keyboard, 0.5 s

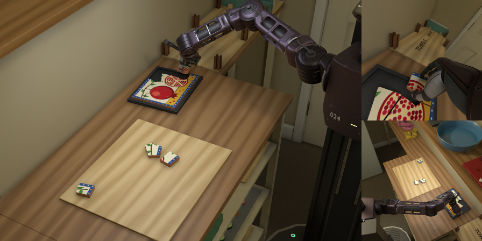R 19 1080 1778, -26 95 15, 51 0 86, 27, tips 12 12 104, 12 66 105, 6 38 53, -9 36 47, -18 35 43. Base. Camera 1138, 0 60 80, 100 -1 0

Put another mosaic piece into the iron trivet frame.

> x15 B 2 1 0.0
